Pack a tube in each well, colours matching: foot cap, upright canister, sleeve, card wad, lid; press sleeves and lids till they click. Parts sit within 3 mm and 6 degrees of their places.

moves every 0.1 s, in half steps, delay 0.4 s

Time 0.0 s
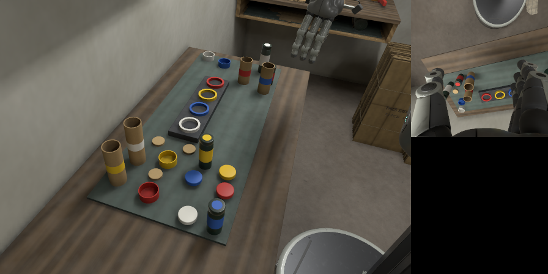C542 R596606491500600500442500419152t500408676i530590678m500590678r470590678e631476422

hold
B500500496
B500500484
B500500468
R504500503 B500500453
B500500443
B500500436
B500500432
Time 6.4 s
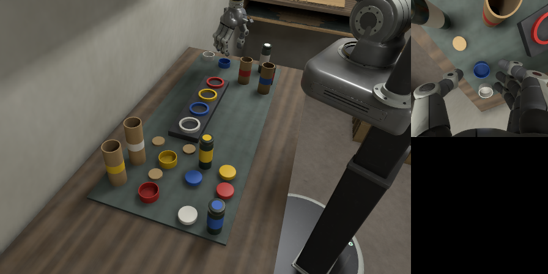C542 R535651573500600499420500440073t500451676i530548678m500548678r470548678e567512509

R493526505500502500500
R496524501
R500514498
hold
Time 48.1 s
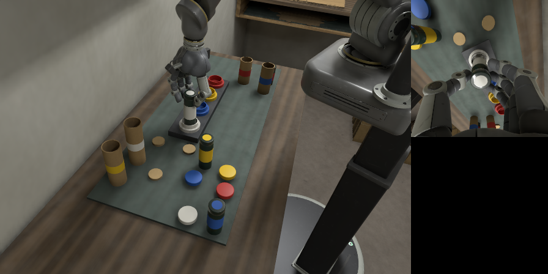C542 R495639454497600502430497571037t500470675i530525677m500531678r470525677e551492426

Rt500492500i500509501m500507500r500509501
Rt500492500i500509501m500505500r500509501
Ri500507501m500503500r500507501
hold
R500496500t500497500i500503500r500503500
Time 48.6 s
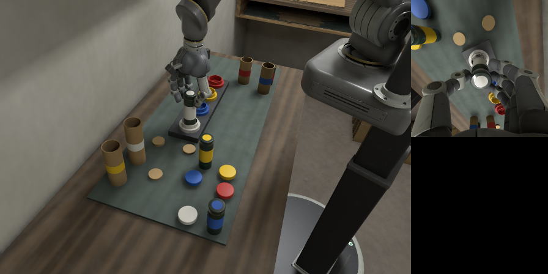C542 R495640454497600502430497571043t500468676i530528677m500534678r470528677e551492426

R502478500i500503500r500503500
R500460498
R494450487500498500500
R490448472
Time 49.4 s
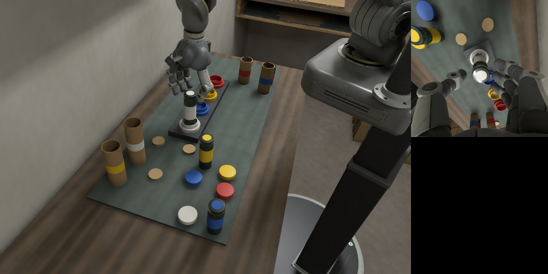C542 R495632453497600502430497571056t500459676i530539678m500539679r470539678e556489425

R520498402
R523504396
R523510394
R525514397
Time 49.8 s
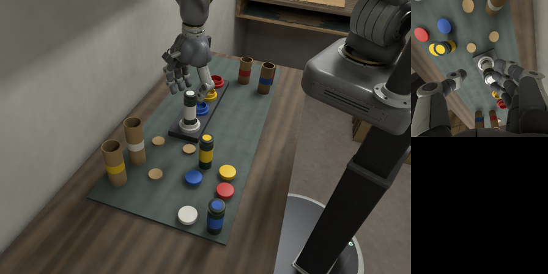C542 R495624439498600501429498570056t500459676i530539678m500539679r470539678e564485418

R525518397
R527520397498500498500
R527520397
R525522397498502500500e517520446
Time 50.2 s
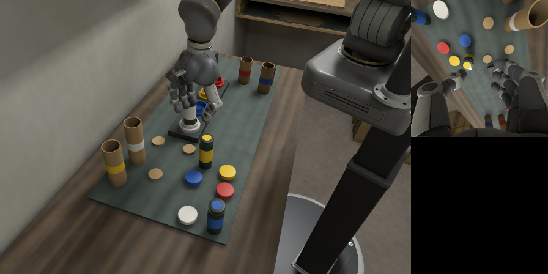C542 R500625416498600501429498570056t500459676i530539678m500539679r470539678e570485409

R527524397e517522448
R527526399e506520464
R525528407e496520477
R522528414498500500500e494520477
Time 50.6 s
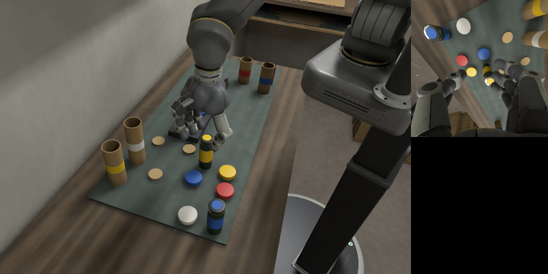C542 R506629393499600501429499570056t500459676i530539678m500539679r470539678e573487399

R520526426e492522476
R516526442498500500500e488520486
R507526471e485516493
R501522492
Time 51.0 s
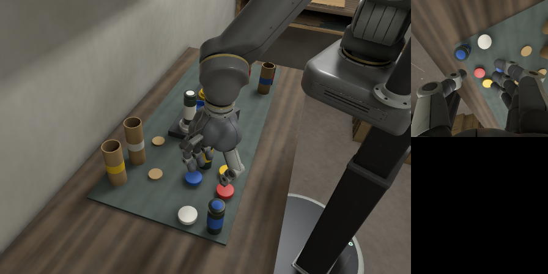C542 R512635370499600501430499571056t500459676i530539678m500539679r470539678e575492390

R502512500
hold
hold
R500500502
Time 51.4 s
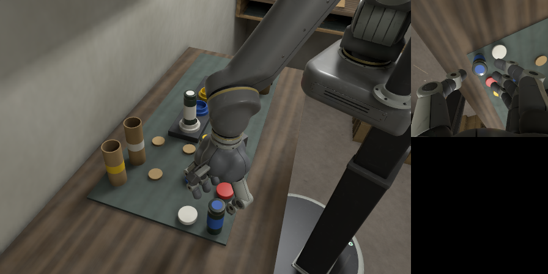C542 R515641358500600501430499571056t500459676i530539678m500539679r470539678e573497385

hold
hold
R500536502t500508500i500492500m500491499r500492500
R502568502t500511500i500488500m500487499r500488500
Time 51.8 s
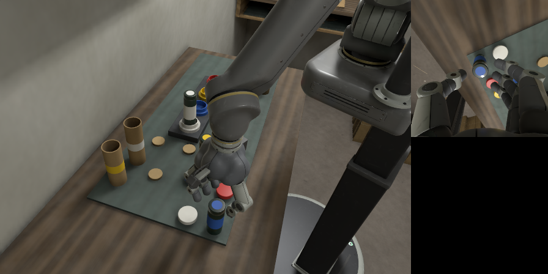C542 R515643358500600500430500571056t500459676i530539678m500539679r470539678e572498385

R500560502t500511500i500488500m500487499r500488500
R500528500t500506500i500495500m500495500r500495500
R502508502t500499500i500495500m500501500r500495500
Rt500502500i500500499m500498500r500500499
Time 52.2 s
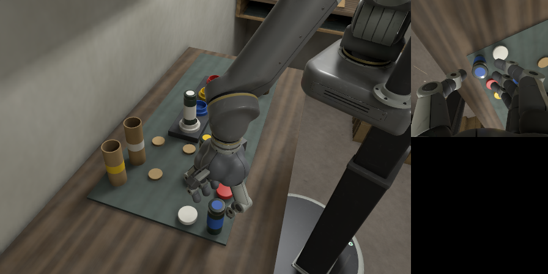C542 R515646358500600500430500571054t500460676i530538678m500537678r470538678e571499384

R500504500t500505499i500499500m500496499r500499500
Rt500508498i500499499m500494499r500499499
hold
Ri500497500m500493499r500497500
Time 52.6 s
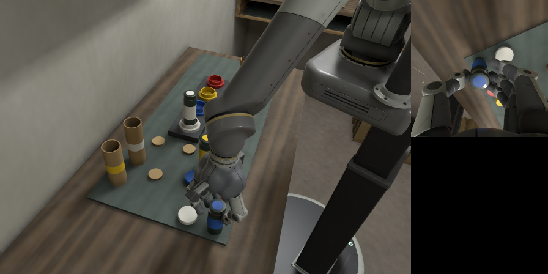C542 R515654358500600500430500571039t500468676i530528678m500530678r470528678e567504382

Ri500498500r500498500
hold
R500496500t500506499i500499500m500492498r500499500
R500484500
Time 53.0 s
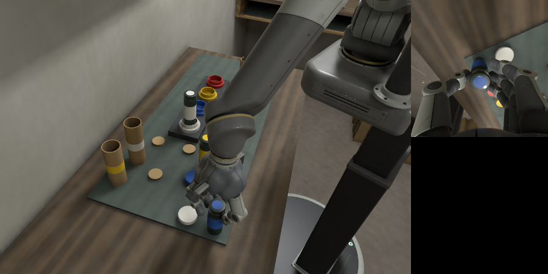C542 R515654358500600500430500571037t500469675i530526677m500530678r470526677e567504382

R499468504
R500452522
R503442543
R502438561
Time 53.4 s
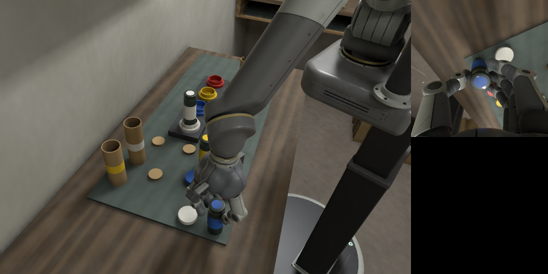C542 R515654358500600500430500571037t500470675i530524677m500530679r470524677e567504382

R502436573
R503436582
R502438587
R501442591
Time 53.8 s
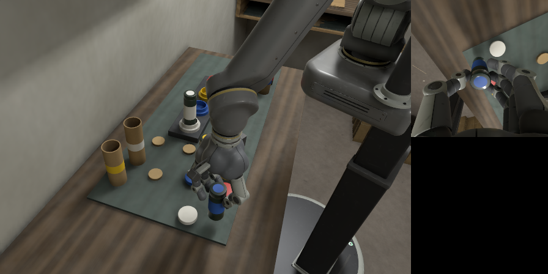C542 R515643365499600500430500571037t500470676i530524677m500530679r470524677e571497387

R501446595502498500500t500507499i500499500m500491498r500499500
R500454597
R500460601502500498500
R497472605
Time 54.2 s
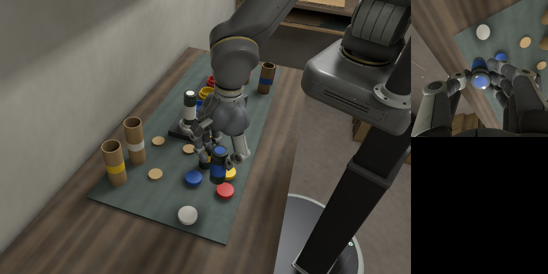C542 R516629383499600499430500571037t500470676i530524677m500530679r470524677e576485401

R495482607m500489497
R492492608502500500500
R492502608
R491510606e481504519
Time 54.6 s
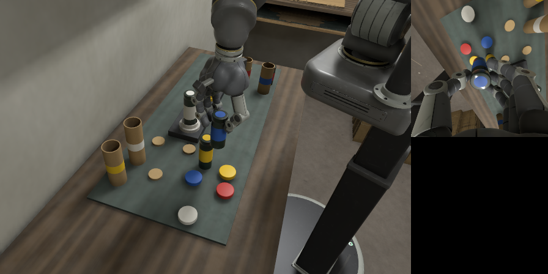C542 R516619405499600500429499571037t500470676i530523677m500530679r470523677e581477415

R487514605502502500500e473508516
R485518605e464510522
R485522605e457514527
R481528602502500500500e450520530
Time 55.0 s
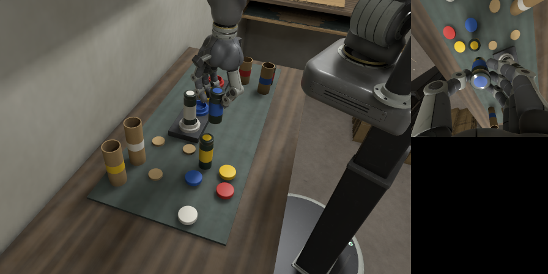C542 R514618429499600500429499571037t500470676i530523677m500530679r470523677e581475425

R478532600
R473536593
R472538583502500502500
R476538569
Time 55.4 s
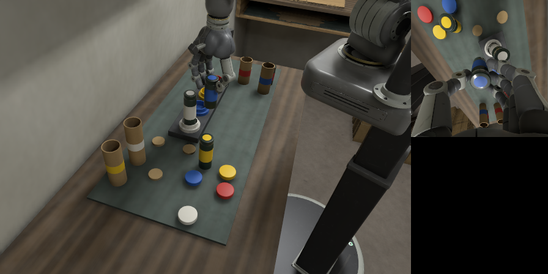C542 R511623453499600501430499571037t500470676i530523677m500530679r470523677e573477430

R481536554502502502500
R489530529
R497522508
R500510498
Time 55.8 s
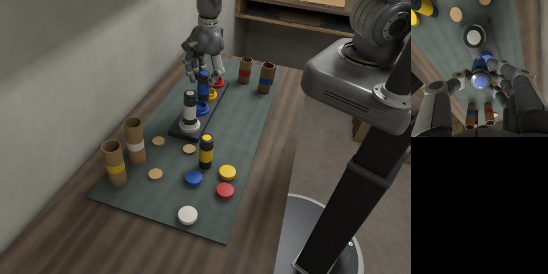C542 R505631473499600501430498571037t500470676i530523677m500530679r470523677e560484438

hold
R500500500
hold
R500502500
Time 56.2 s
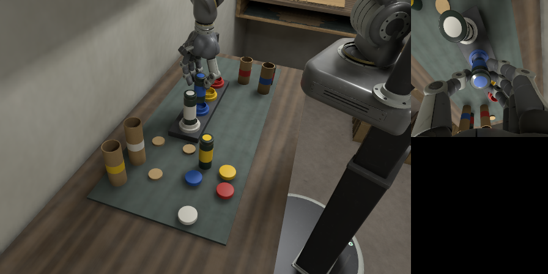C542 R503638478498600502430498571037t500470676i530523677m500530679r470523677e553489443

R500518500
R500536498
R500538498
R500530500
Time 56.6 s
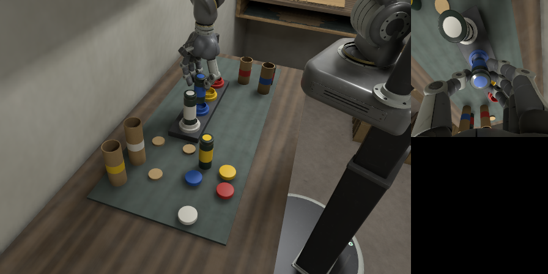C542 R503638478498600502430497572037t500470676i530523677m500530679r470523677e552489443

R502518500
R502510500
hold
hold
